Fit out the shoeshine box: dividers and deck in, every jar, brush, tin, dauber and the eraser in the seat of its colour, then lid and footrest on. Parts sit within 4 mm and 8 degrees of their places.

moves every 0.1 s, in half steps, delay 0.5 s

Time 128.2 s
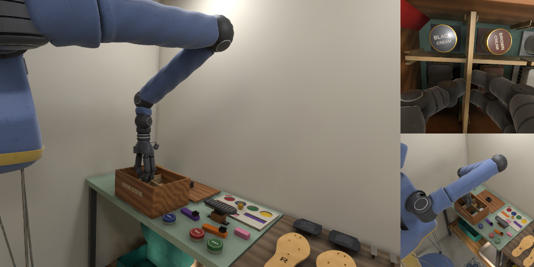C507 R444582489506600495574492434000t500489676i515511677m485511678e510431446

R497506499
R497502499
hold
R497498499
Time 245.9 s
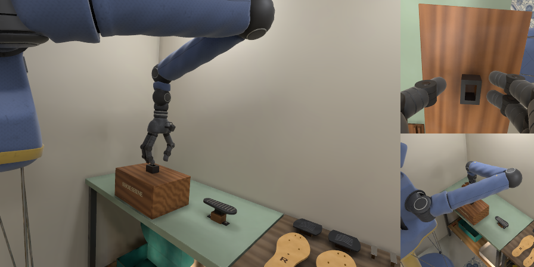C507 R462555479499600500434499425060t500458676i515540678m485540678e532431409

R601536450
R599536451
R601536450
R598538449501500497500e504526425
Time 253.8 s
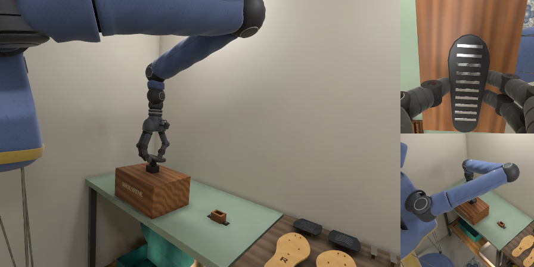C507 R455554482501600499433500426044t500467676i515534678m485532678e528427417

hold
R497496499t500524492i500479493
hold
hold
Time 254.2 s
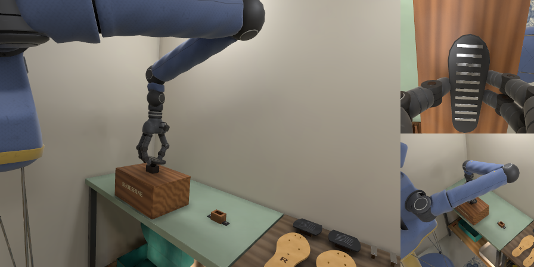C507 R455556482501600499433500426044t500467676i515534678m485532678e528429418

hold
R496498500t500512497i500489498m500491498
Rt500499500i500500501m500499500
Rt500499500i500501500m500501500
Rt500498500i500503500m500503500
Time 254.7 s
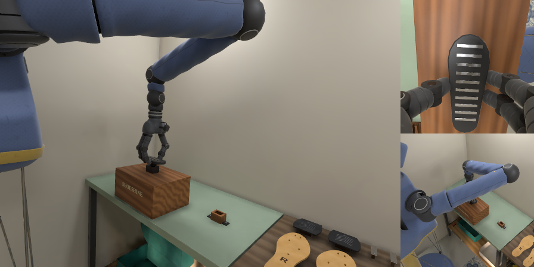C507 R455556482501600499433500426044t500467676i515534678m485532678e528429418

Rt500498500m500503500
hold
hold
Rm500502500
R497492499t500492500i500507500m500509500
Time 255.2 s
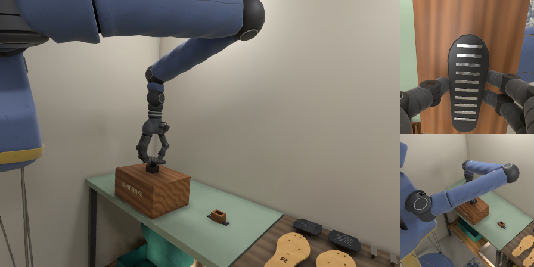C507 R454556482501600499433500426048t500464676i515535678m485533678e528429418

R497482499t500487500i500512500m500514500
R497466499
R495446498e495462487
R489426494e489434483
R482408488e486426477
R479406485e483422475
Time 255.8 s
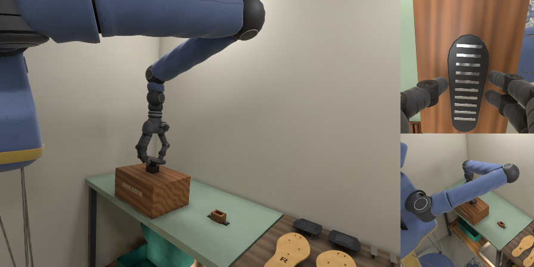C507 R455555482501600499433500426059t500458677i515540678m485540678e528428418

R479418485e483432475
R483438490e488454481
R489460494
R495476498
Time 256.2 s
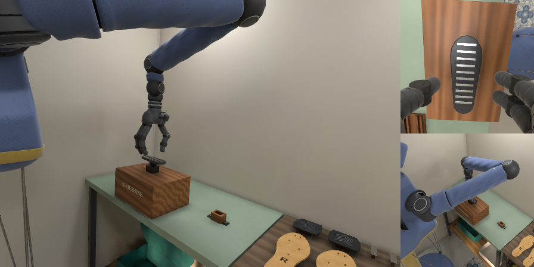C507 R453543481501600499433500426076t500450676i515548678m485549678e526420415

hold
R496496500
hold
hold
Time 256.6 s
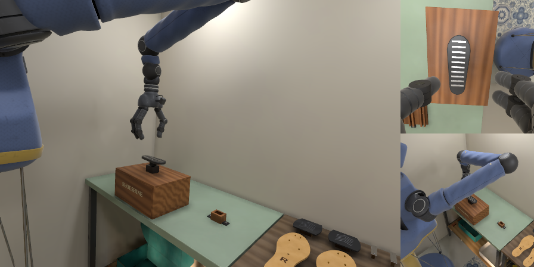C507 R450528479501600499433500426077t500450676i515549678m485549678e523405411

hold
R497498499
hold
hold
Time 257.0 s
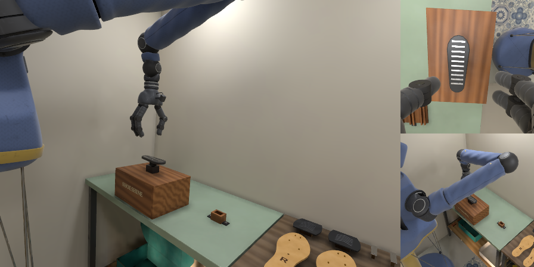C507 R450526478501600499433500426077t500450676i515549678m485549678e522403410

hold
hold
hold
hold
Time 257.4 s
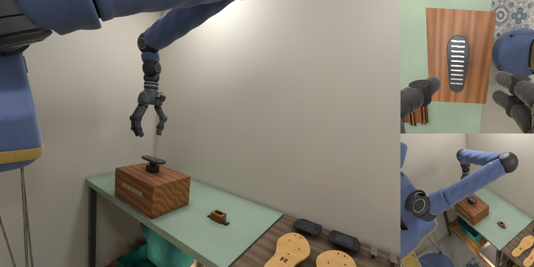C507 R450526478501600499433500426077t500450676i515549678m485549678e522403410

hold
hold
hold
hold
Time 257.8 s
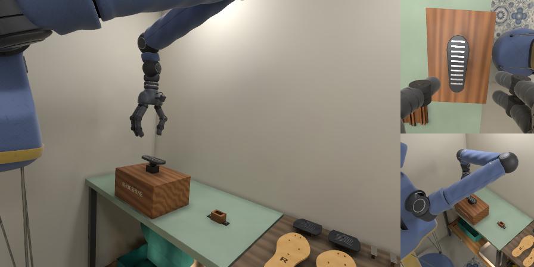C507 R450526478501600499433500426077t500450676i515549678m485549678e522403410

done
